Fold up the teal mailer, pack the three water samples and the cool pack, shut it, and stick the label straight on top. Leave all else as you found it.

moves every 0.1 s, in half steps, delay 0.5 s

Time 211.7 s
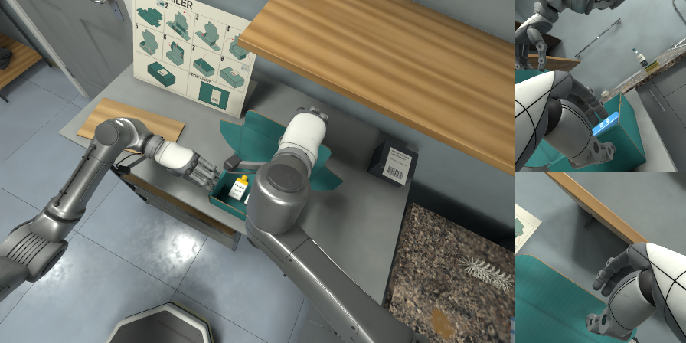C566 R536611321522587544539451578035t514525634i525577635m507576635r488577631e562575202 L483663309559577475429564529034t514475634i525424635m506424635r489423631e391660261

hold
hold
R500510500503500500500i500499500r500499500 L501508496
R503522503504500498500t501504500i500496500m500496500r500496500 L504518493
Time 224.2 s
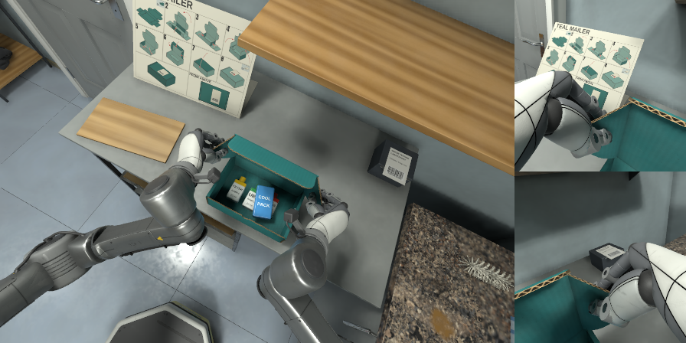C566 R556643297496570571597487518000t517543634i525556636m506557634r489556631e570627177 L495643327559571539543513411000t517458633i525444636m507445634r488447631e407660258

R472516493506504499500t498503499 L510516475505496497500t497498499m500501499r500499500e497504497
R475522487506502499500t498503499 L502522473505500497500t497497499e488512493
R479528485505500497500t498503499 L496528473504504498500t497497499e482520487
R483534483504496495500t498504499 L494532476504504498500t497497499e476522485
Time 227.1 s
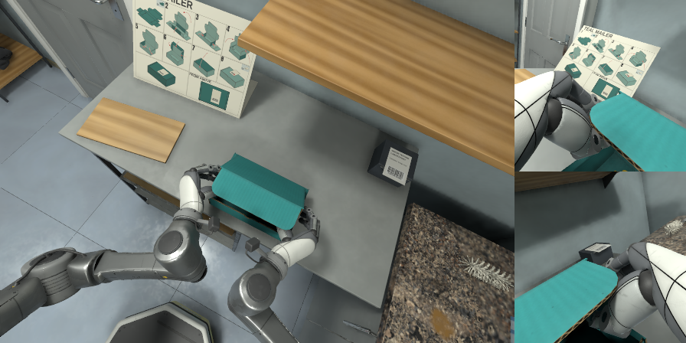C566 R545655288508557582598481504031t515528634i524577634m506573635r489569631e563643174 L494655313560557557557519420002t517461634i527439637m506446634r488450630e401669250

R492496485 Lt500491497
R482496469 Lt500491497
R476496457 Lt501491497
R474496450 Lt501491497
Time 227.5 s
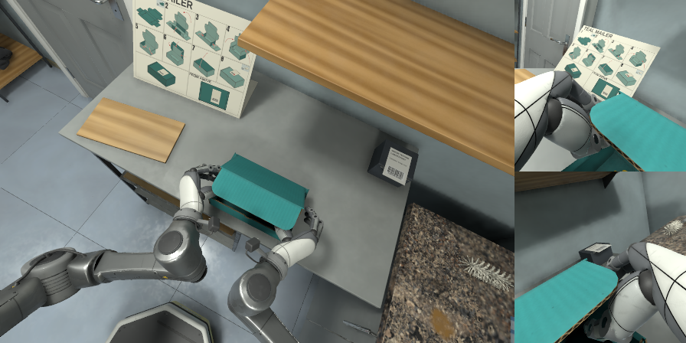C566 R545655288508557582598481504050t513518634i525584635m506584635r489583631e563643174 L494655313560557557557519420002t517461634i526439637m506446634r488450630e401669250

R474492447497498495500e507502480
R475488443493494489500e514492480
R481476453488488480500e523474485
R489466470483480470500e530456491
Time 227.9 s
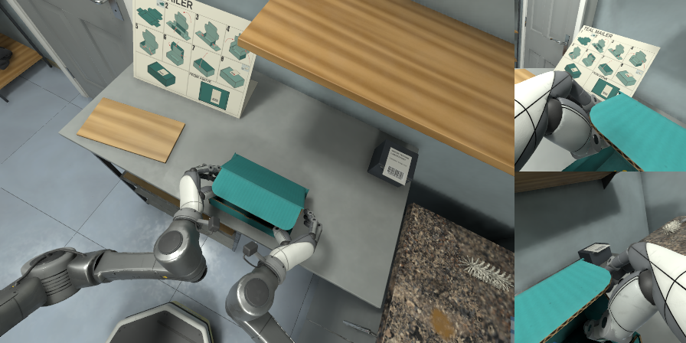C566 R543655285508557582598481504050t513518634i525584635m507584635r489584631e563644173 L494655313560557557557519420002t517461634i526440637m506446634r488450630e401669250

R494458482481476463500e535442495
R496458483479476462500e535438495
R496458486479476462500e535434495
R496458486478474464500
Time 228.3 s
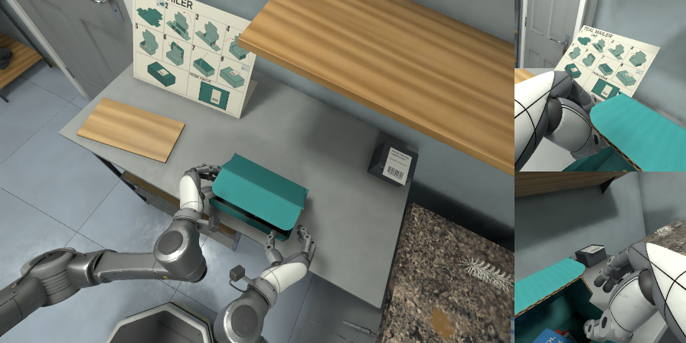C566 R538653275508558581598479505050t513518634i525584635m507584635r489584631e565645168 L494655313560557557557519420002t517461634i526440637m506446634r488450630e401669250

R495458488478474464500
R496458489481474463500
R492458494480474465500e522432492
R486458501478472466500e518428500
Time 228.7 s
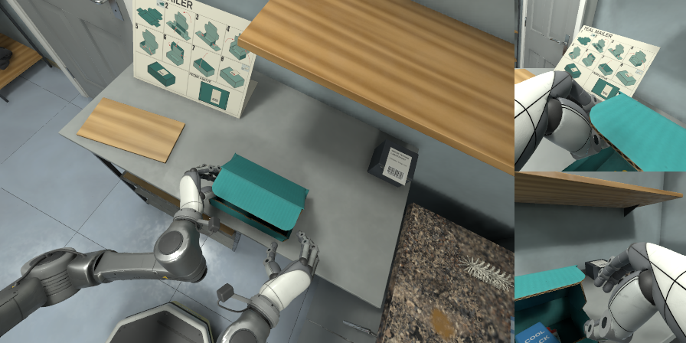C566 R536646268512567574586456525050t513518634i524584635m507584635r489584631e572634166 L494655313560557556557519420002t517461634i526440637m506446634r488450630e401669250

R479462513479472472500e512430510
R473466527478472476500e505442519
R463470545480472483500e496450536
R450476563480472493500e488454555
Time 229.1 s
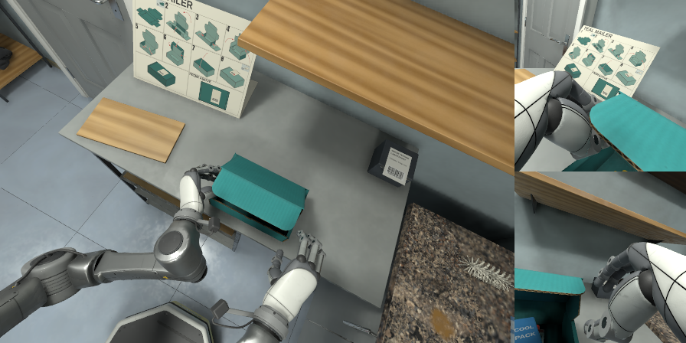C566 R536637265519573565565441548050t513518634i524584635m507584635r489584631e578620164 L494655313560557556557519420002t517461634i526440637m506446634r488450630e401669250

R445482576482474500500e480464564
R442482582483476504500
R446488577484478507500
R451496568486480507500
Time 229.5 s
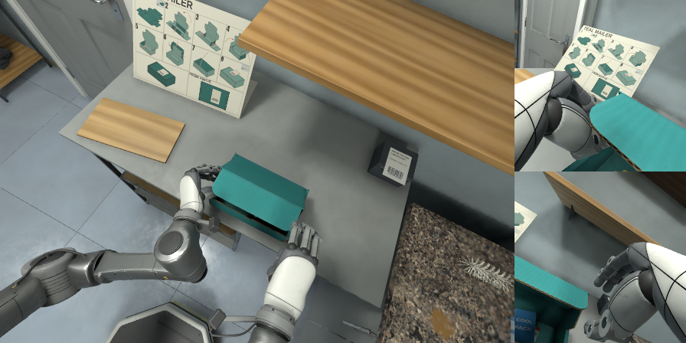C566 R533630268523579557538439569050t513518634i524584635m507584635r489584631e580605166 L494655313560557556557519420002t517461634i526440637m506446634r488450630e401669250

R465502552491486505500
R478512533495492503500
R487522515e491512514
R496530505
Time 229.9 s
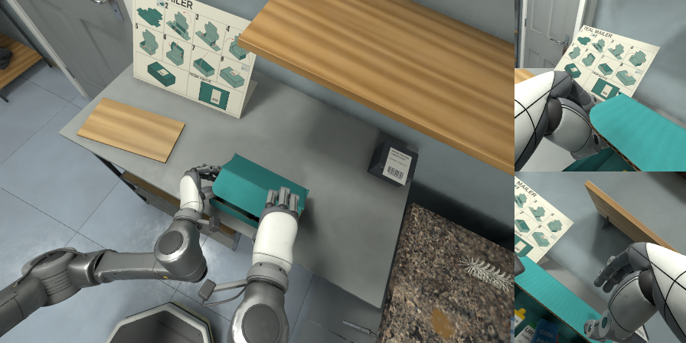C566 R522626284515586548522449583050t513518634i524584635m507584635r489584631e576597180 L494655313560557556557519420002t517461634i526440637m506446634r488450630e401669250

R497522500
R498508499
hold
hold
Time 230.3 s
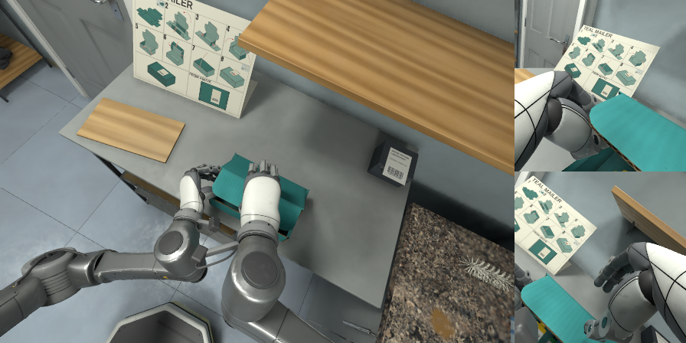C566 R514627295507591542514458590050t513518634i524584635m507584635r489584631e572595189 L494655313560557556557519420002t517461634i526440637m506446634r488450630e401669250

hold
hold
hold
hold
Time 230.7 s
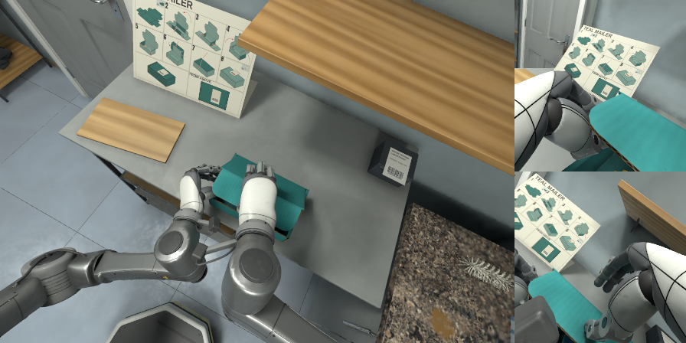C566 R514632296507590542514457589050t513518634i524584635m507584635r489584631e571598190 L494655313560557556557519420002t517461634i526440637m506446634r488450630e401669250

hold
Lt501494499i498509497
Lt500499500i500501500
Lt500501500i500499500m500499500r500499500
hold
Lt500501499i500500499m500498500r500498500
Lt500501500i500499500m500498500r500498500
Lt499504500i499496500m500495500r500495500
Lt499508500i500491499m500489501r500489501
R498498499 Lt498510500i499488498m500486501r500484501
Lt498511500i499489499m500486501r500482501
Lt498511500i499490500m500487501r500488500
